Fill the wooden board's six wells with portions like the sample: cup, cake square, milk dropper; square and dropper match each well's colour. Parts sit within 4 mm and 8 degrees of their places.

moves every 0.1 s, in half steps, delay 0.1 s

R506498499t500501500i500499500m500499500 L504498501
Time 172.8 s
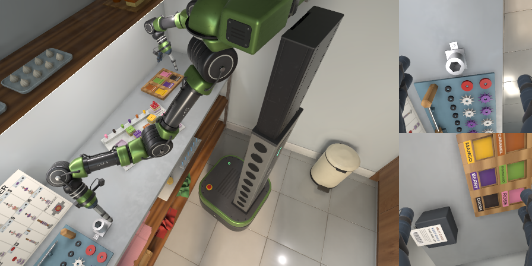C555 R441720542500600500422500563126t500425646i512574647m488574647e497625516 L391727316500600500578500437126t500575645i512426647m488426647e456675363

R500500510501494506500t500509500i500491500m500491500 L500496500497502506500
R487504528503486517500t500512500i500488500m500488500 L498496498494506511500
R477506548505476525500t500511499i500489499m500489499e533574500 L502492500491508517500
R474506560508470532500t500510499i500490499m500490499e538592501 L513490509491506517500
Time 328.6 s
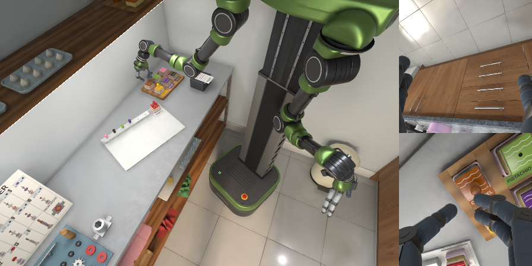C555 R399749540502600507585495552020t500481646i512518647m488518647e486695501 L634726321509590458583516553126t500575645i512426647m488426647e597707412

R475492365496500499500
R473496363496500501500
R473498363
R475498365496500501500
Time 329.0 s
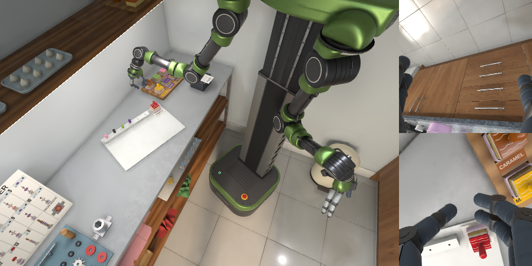C555 R394747517502600505585496552020t500481646i512519647m488518647e487698492 L634726321509590458583516553126t500575645i512426647m488426647e597707412

R475500363496500501500
R475500363496500501500
R475504363496500501500
R475508365496500501500
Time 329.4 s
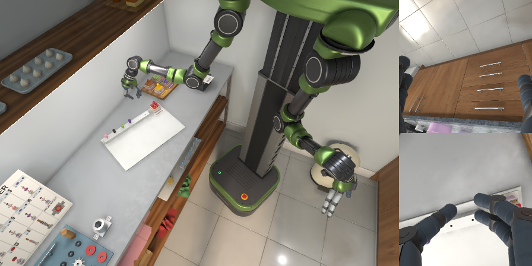C555 R389747494501600503585497552020t500481646i512519647m488518647e488700485 L634726321509590458583516553126t500575645i512426647m488426647e597707412

R476514371496500501500
R478520380
R481528397498500502500
R486534416
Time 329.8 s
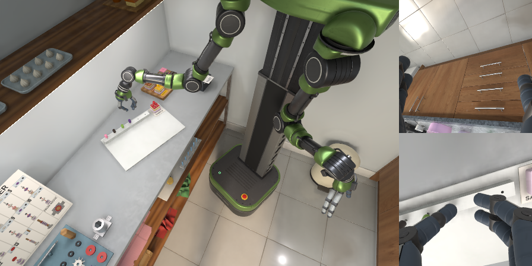C555 R385750472501600501585498552021t500481646i512519647m488518647e486699478 L634726321509590458583516553126t500575645i512426647m488426647e597707412

R492536446498500502500
R496534467
R501524486
hold
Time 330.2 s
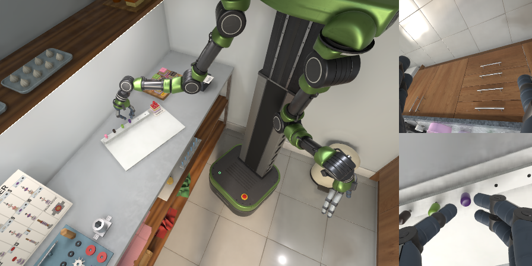C555 R383756462501600500585499553021t500481646i512519647m488518647e484698474 L634726321509590458583516553126t500575645i512426647m488426647e597707412

R502502500
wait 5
R502498502
hold
hold
hold
R502508500
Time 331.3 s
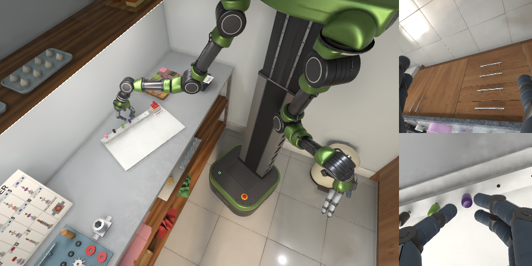C555 R383757462500600500585500553021t500481646i512519647m488518647e484698474 L634726321509590458583516553126t500575645i512426647m488426647e597707412

R502518500
R502528498
R502532500t500505500i500495500m500495500
R502528500t500506500i500494500m500494500
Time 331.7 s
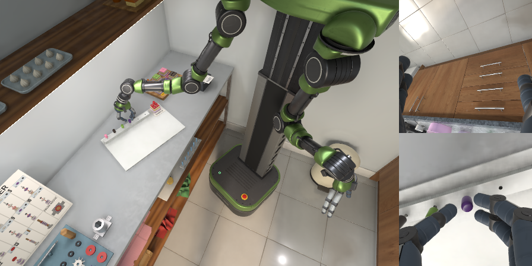C555 R383761462501600500585500553020t500481646i512518647m488518647e484698474 L634726321509590458583516553126t500575645i512426647m488426647e597707412

R502520500t500506500m500494500
R502510500t500506500i500494500m500494500
Rt500506500i500494500m500493500
Rt500500499i500494499m500499499
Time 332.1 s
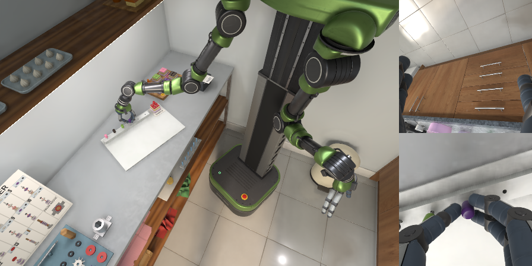C555 R383764462501600500585500553007t500488646i512512647m488512648e483698474 L634726321509590458583516553126t500575645i512426647m488426647e597707412

Rt500504498i500498499m500496498
Rt500506497i500497498m500495497
Rt500506498i500499499m500496499
hold
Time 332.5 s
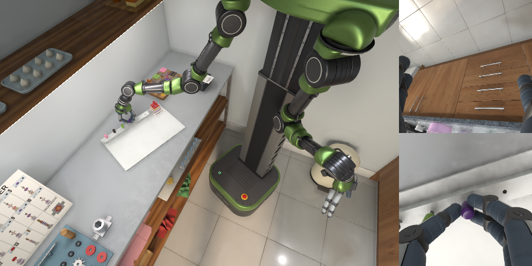C555 R383764462500600500585500553006t500488646i512511647m488511647e483698474 L634726321509590458583516553126t500575645i512426647m488426647e597707412

R502486500t500504499i500498499
R502466500
R504436509
R514412523
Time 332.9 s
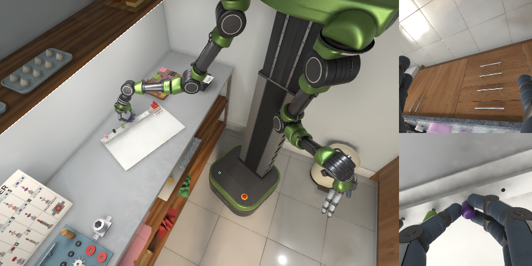C555 R383762462500600500585500553007t500488646i512511647m488512647e483698474 L634726321509590458583516553126t500575645i512426647m488426647e597707412

R527402548
R541410575t500505498i500497499m500495498
R553430598
R560448613502500500500
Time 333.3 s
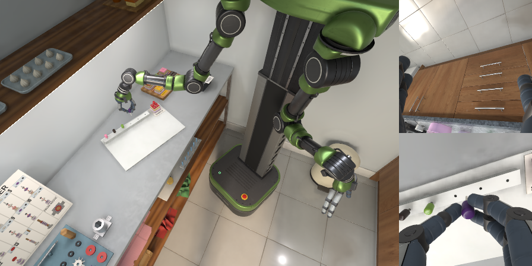C555 R387746471500600500585500552006t500488646i512511647m488511647e487700476 L634726321509590458583516553126t500575645i512426647m488426647e597707412

R563464620
R564476622i500496499
R564484624502500498500
R566490625
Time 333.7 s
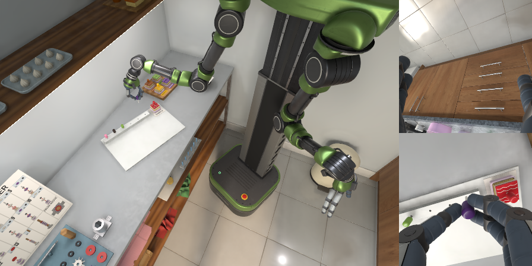C555 R397740491499600501585500552006t500488646i512511647m488511647e494703481 L634726321509590458583516553126t500575645i512426647m488426647e597707412

R564492624
R566496623
R566498625502500500500
R566500625
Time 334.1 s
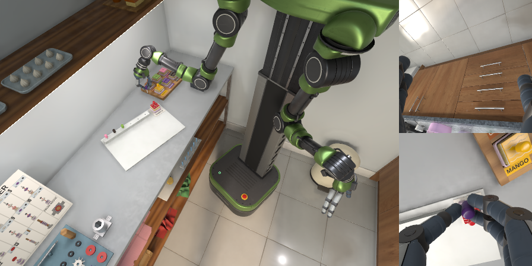C555 R408739512500600501585499552006t500488646i512511647m488511647e499704487 L634726321509590458583516553126t500575645i512426647m488426647e597707412

R566504625
R566506623
R563510620502500500500
R561514616
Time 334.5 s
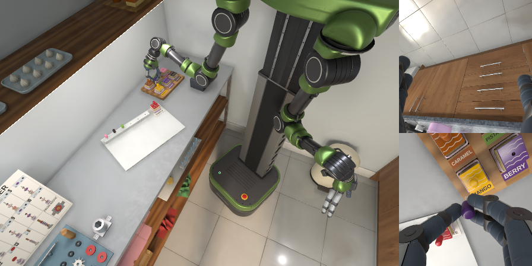C555 R419740534499600502585500552006t500488646i512511647m488511647e502704492 L634726321509590458583516553126t500575645i512426647m488426647e597707412

R555520604
R547528586
R535532564
R521534539
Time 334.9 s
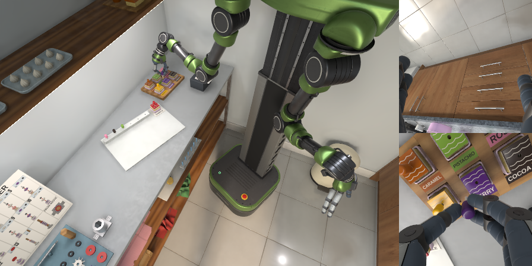C555 R428744551499600502585500552006t500488646i512511647m488511647e504703498 L634726321509590458583516553126t500575645i512426647m488426647e597707412

R513528519
hold
R504506501
hold
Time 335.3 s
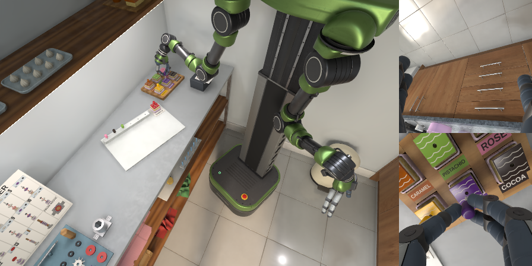C555 R430749555499600502585499553006t500488646i512511647m488511647e504703500 L634726321509590458583516553126t500575645i512426647m488426647e597707412

hold
hold
hold
R500498498
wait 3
R502500498502500498500
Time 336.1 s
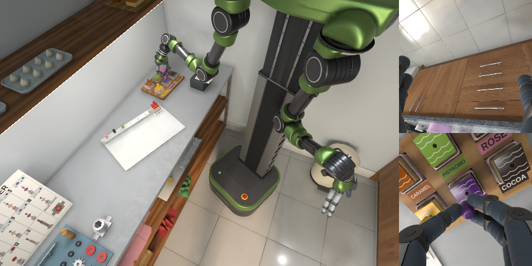C555 R430749555500600503585499552006t500488646i512511647m488511647e504703500 L634726321509590458583516553126t500575645i512426647m488426647e597707412

R502502498505500497500
R501506496507500495500
R500508498507500495500
R500510498
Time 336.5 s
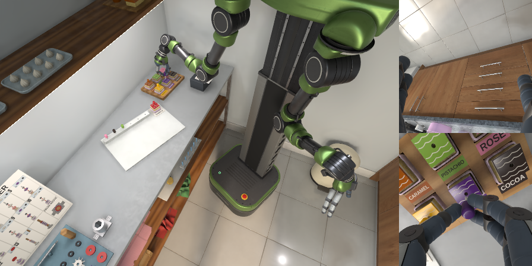C555 R430750554501600505585496552006t500488646i512511647m488511647e504703500 L634726321509590458583516553126t500575645i512426647m488426647e597707412

R502512500
R502512500
R502512500
R502512498
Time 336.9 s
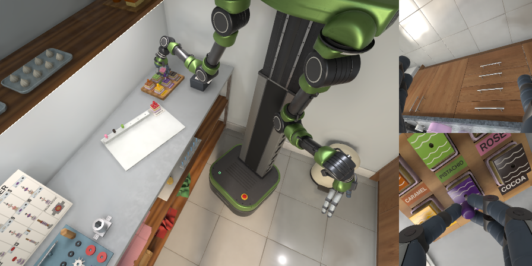C555 R430752554503600507585494552006t500488646i512511647m488511647e504703499 L634726321509590458583516553126t500575645i512426647m488426647e597707412

R502512498
R502512498
R502510500
R502510500
